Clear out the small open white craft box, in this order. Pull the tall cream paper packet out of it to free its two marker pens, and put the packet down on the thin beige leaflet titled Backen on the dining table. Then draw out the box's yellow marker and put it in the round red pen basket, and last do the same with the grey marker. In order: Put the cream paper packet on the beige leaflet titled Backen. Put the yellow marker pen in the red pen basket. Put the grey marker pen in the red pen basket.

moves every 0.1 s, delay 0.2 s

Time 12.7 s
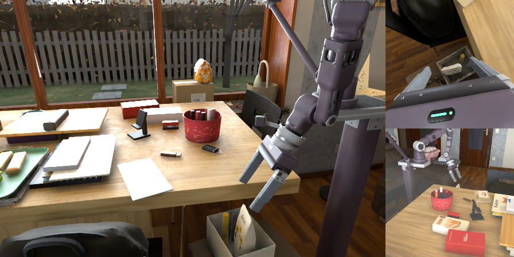C522 R538607391451587497494500600110e573487377

R500506499
hold
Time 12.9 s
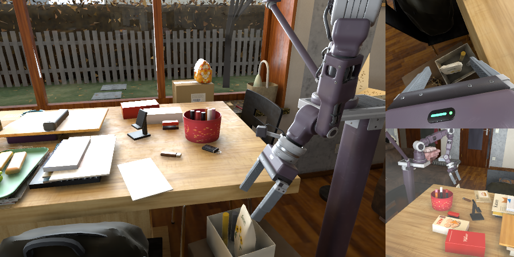C522 R538612390452587498494499600110e573494374

hold
R500509501
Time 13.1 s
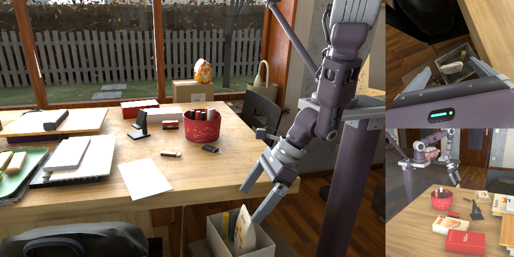C522 R538612390452588498495500600110e572495373

R500519501
R500528500
R500533500500499500492
